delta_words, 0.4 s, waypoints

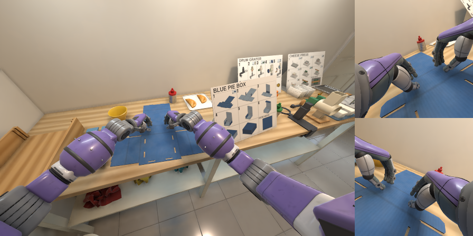R -58 471 481, -38 91 17, -30 -30 91, 15, tips 15 32 124, 21 62 126, 4 62 125, -12 63 122. L -156 471 465, 29 91 29, 2 30 -95, 16, tips 15 -32 125, 21 -62 125, 4 -62 125, -12 -63 122. Base. Camera 506, 0 66 75, 100 0 0

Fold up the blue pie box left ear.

R right 65 up 8 away 13 tipaway 3 cw 9 tipright 10 open 1t499500500i500500500m500500500r500500500 L left 69 up 10 near 10 ccw 8 tipleft 10 open 1t500501499i500500500r500500500 B500500500
